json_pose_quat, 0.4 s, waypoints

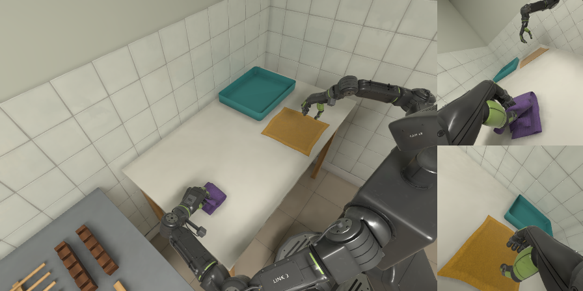R 461 -297 953, 0 0 -100, 99 15 0, 38, tips 15 20 125, 21 73 125, 4 73 125, -12 74 122, -28 76 109. L 507 331 860, 17 -45 -88, -33 81 -48, 4, tips 15 -37 124, 21 -57 126, 4 -56 127, -13 -53 122, -29 -55 110. Base. Camera 81 563 1722, 53 -40 -75, -66 -75 -6
{"right": {"position": [0.461, -0.297, 0.953], "rotation": [0.002, -0.652, -0.758, 0.000], "gripper": 0.038, "thumb": [0.015, 0.020, 0.125], "index": [0.021, 0.073, 0.125], "middle": [0.004, 0.073, 0.125], "ring": [-0.012, 0.074, 0.122], "little": [-0.028, 0.076, 0.109]}, "left": {"position": [0.507, 0.331, 0.860], "rotation": [0.043, -0.183, 0.951, -0.245], "gripper": 0.004, "thumb": [0.015, -0.037, 0.124], "index": [0.021, -0.057, 0.126], "middle": [0.004, -0.056, 0.127], "ring": [-0.013, -0.053, 0.122], "little": [-0.029, -0.055, 0.110]}, "base": [0.000, 0.000, 0.000]}

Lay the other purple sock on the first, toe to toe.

{"right": {"rotation": [0.003, -0.650, -0.760, 0.000], "index": [0.021, 0.074, 0.126], "middle": [0.004, 0.074, 0.125], "ring": [-0.013, 0.074, 0.122], "little": [-0.028, 0.075, 0.109]}, "left": {"position": [0.502, 0.343, 0.870], "rotation": [0.041, -0.190, 0.957, -0.216], "gripper": 0.042, "thumb": [0.015, -0.018, 0.124], "index": [0.021, -0.076, 0.125], "middle": [0.004, -0.075, 0.125], "ring": [-0.012, -0.075, 0.122], "little": [-0.028, -0.076, 0.109]}}
